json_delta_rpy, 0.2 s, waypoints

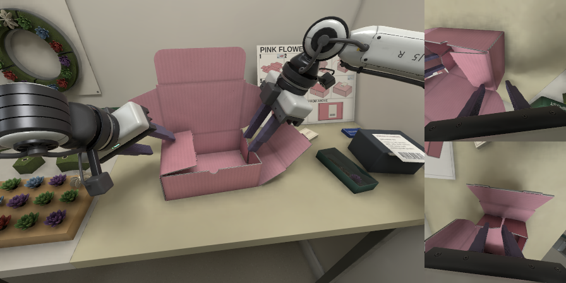R 508 -182 80, 20 30 -93, -98 3 -20, 36. L 524 57 90, 64 -36 -67, -2 87 -49, 59. Base. Head -10 37. Camera 153 -14 362, 79 -14 -60, -17 -98 0

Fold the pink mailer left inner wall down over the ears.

{"right": {"position": {"x": 0.3, "y": -1.1, "z": -14.1}, "rotation": {"roll": -0.5, "pitch": 1.3, "yaw": -0.1}, "grip": 0.30}, "left": {"position": {"x": 4.8, "y": -20.4, "z": -10.1}, "rotation": {"roll": 6.5, "pitch": -4.1, "yaw": 1.6}, "grip": 0.42}, "base": {"forward": 0.0, "left": -0.1, "turn_left": 0.0}, "head": {"pan": 0.1, "tilt": 0.0}}
